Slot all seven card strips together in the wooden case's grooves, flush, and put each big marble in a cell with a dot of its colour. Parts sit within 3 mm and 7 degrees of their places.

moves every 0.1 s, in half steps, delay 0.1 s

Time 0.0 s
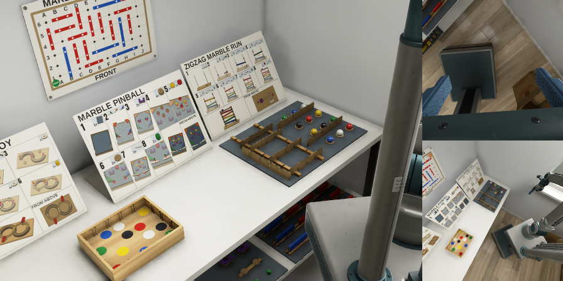C534 R655670537501600500600499507110e617567471

hold
B501500504
B505500513
B509500527
B514501540
R497500501 B518501552
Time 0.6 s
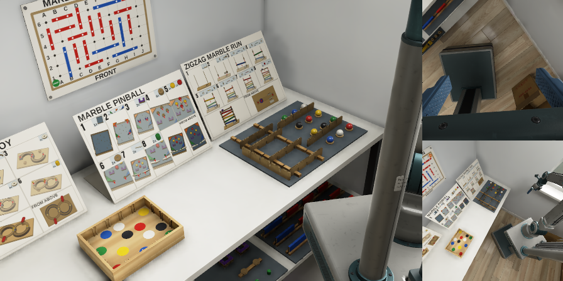C534 R647670544500600500599500514110e614567475

B521501560
B523501567
R499500502 B525502572
B526502576
R497500501 B527502575
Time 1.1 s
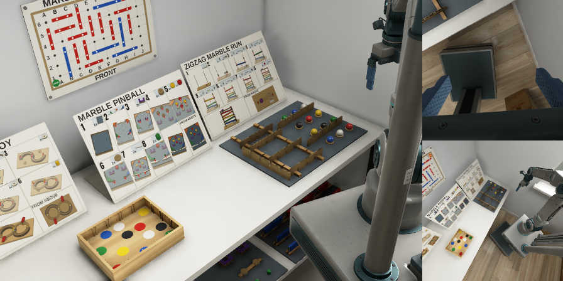C534 R614670564501600500592499539110e599567489

B526502572
B524502569
B522502562
B519501553
R503500499 B515501541
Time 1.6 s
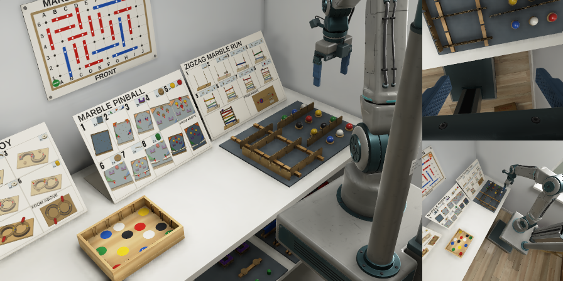C534 R578670575501600500579499561110e582567498

B511501531
B506501519
R502500501
hold
hold
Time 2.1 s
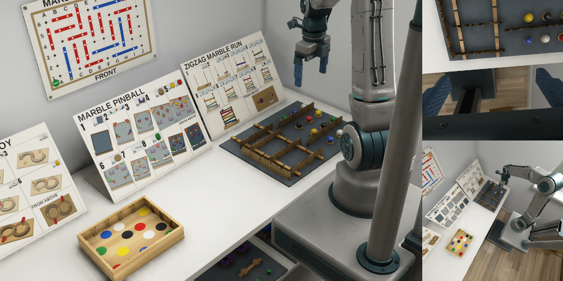C534 R569670576501600500575499566110e578567500

R500500500
hold
hold
R483522497500500500460 B500500500
R465546493500500500460
R449564488500500500460
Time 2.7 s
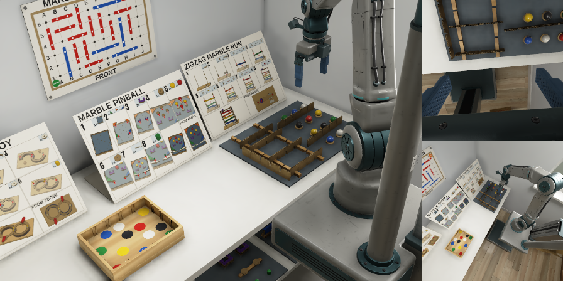C534 R567673575501600500576500566090e577568502

R441574486500500500460
R439580485500500500460
R438582486499498502478
R438580486
R438580484
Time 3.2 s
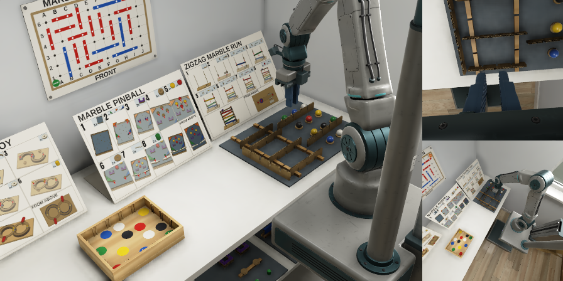C534 R551694572500600500575500566015e569574514

R437580485
R438580486
R441580486
R445580486
R458568491
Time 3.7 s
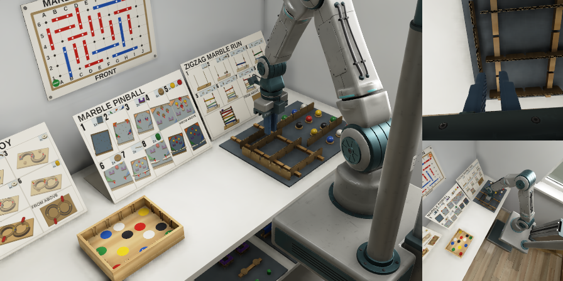C534 R534716567500600500575500566015e555585526

R475552495
R490528497
R497510498
hold
hold
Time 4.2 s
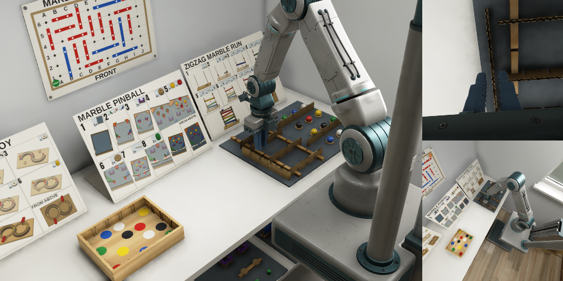C534 R529726566500600500575500566015e550590530

R499518502
R496538502
R496548502
R500548500
R501540498
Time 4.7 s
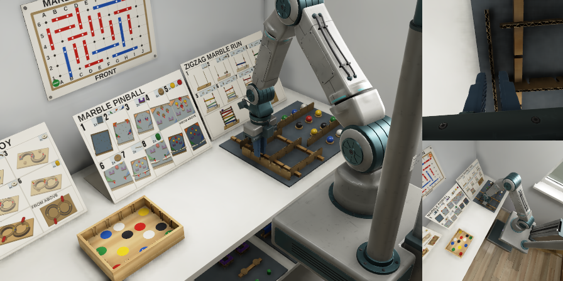C534 R529735567500600500575500566015e547597535

R500528500
R500514500
hold
hold
R500498500500500500484
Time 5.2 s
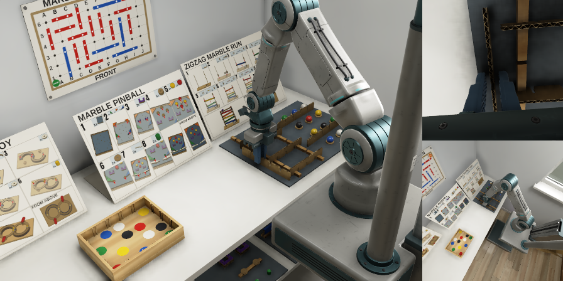C534 R529739567500600500575500566015e546599537

hold
R500500500
hold
R500496500
R500472500
R498444499
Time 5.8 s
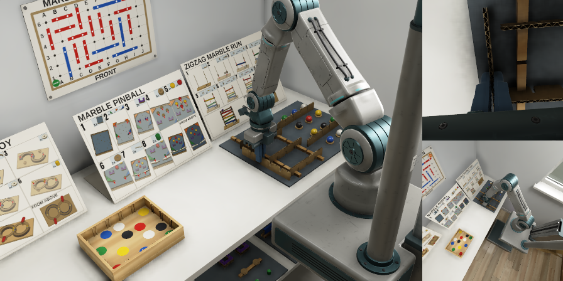C534 R529738567500600500575500566003e547597535

R487424490500494500500
R471420478500488500500
R448440462500478500500
R429468448500470500500
R417488441500466500500
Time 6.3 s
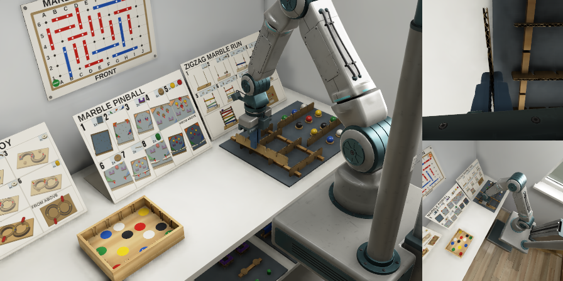C534 R520721560500600500566500575003e547586523

R413496439500466500500
R415500440500466500500
R415502440500466500500
R415502440500466500500
R415500440500464500500
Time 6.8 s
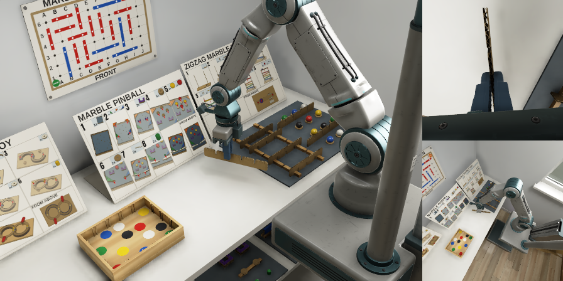C534 R497720544500600500538500592003e535588515

R415500440499464502500
R415500440499466502500
R415500440500466500500
R415502440500466500500
R415500440499466502500
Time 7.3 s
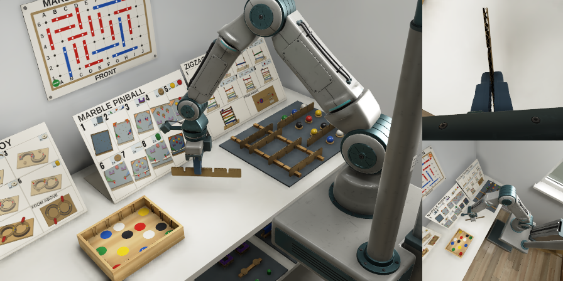C534 R473720527500600500506500600003e524593509

R415500440499464502500
R416500438502464501500
R415500440502466501500
R415500440500466500500
R417502441500466500500
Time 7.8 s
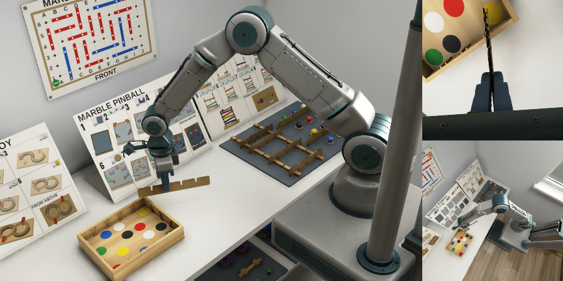C534 R450720511500600500473500596003e512602503

R415502440499466502500
R415500440499466502500
R417502441499466502500
R420508443502466501500
R436516455502474501500
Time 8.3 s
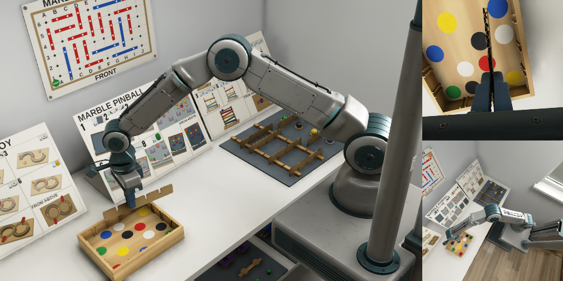C534 R426721494500600500443500582003e500617495

R457522470499482502500
R478516487
hold
hold
hold
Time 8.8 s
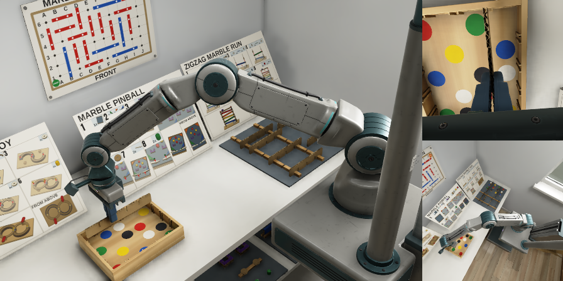C534 R418724488500600500434500575003e496624493

R501512503503500499500
R499524502
R499526502
R499524502
R501528503
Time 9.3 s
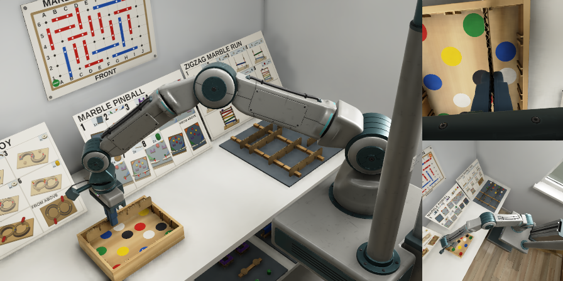C534 R418729489500600501434499575003e495627493

R500534500
R500532500
R500524500
R502512501
hold
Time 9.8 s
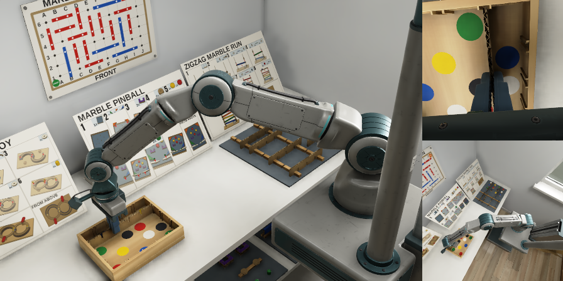C534 R418736489500600501434499575003e493632492

hold
R500502500500500500511
hold
hold
hold
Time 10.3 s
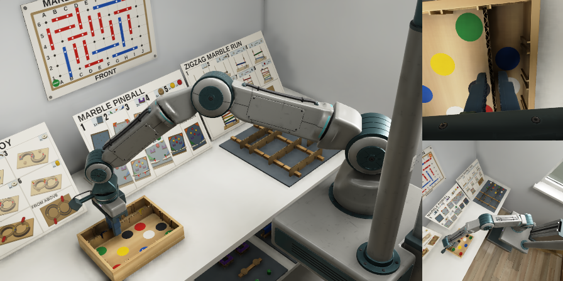C534 R418737489500600501434499575014e493632492

R502484501
R502454501
R518438513500508500500
R547448531500524500500
R567466545500534500500
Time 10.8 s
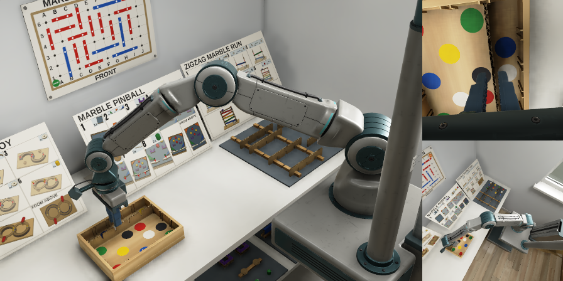C534 R423726492500600501441499581014e498621494

R573482549500536500500
R575494550500538500500
R575498550500538500500
R572498550498538499500
R572498550499538497500
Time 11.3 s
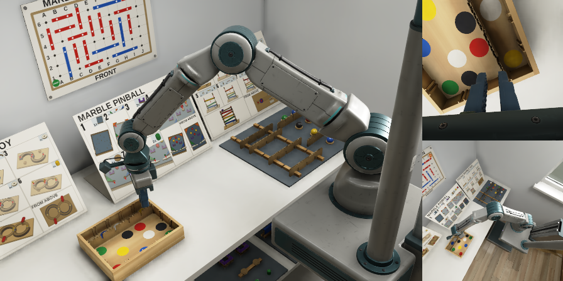C534 R443724506499600501473499596014e508606500

R573500549501538498500
R573500549500538500500
R574498551500538500500
R574498551500536500500
R573500549500536500500
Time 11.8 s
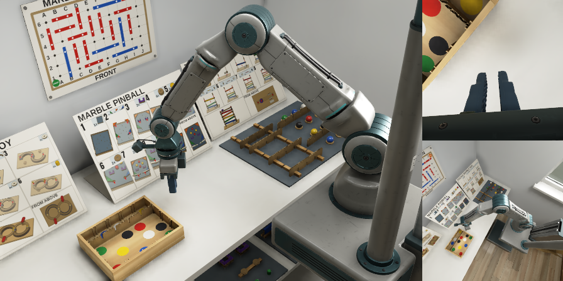C534 R463724519499600501508499600014e518597504

R573500549498538499500
R573498549498538499500
R574498551500538500500
R572500550500538500500
R573500549500538500500
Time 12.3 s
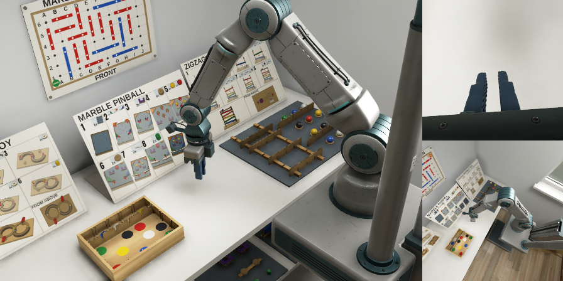C534 R483723533499600501543500590014e527591510

R572498550500536500500
R573498549500536500500
R575500550498538499500
R572500550498538499500
R572498550500538500500
